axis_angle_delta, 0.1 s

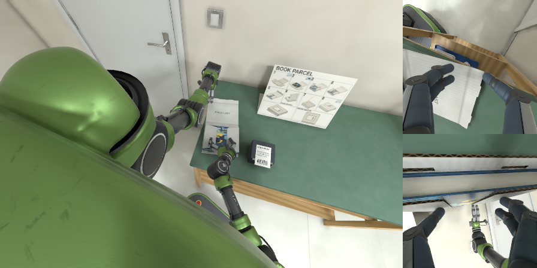R 446 211 47, 56 66 -49, -73 68 7, 97, tips 0 -56 145, 12 61 145, -12 55 147. L 663 465 32, -20 -13 -97, 75 61 -24, 51, tips 0 32 145, 12 -37 147, -12 -36 146. Base. Camera 79 42 810, 37 32 -87, 65 -76 0

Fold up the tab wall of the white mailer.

right position: 0.2 -0.3 -2.1; rotation: -0.24 0.97 -0.01 2.4; gripper: 9.3; thumb: 0.0 0.1 0.1; index: 0.0 -0.6 0.1; middle: 0.0 0.0 0.0
left position: 0.3 0.3 -1.2; rotation: 0.67 -0.74 0.08 0.5; gripper: 5.2; thumb: 0.0 0.3 0.1; index: 0.0 0.3 0.0; middle: 0.0 0.2 0.0
base: 0.0 0.0 0.0
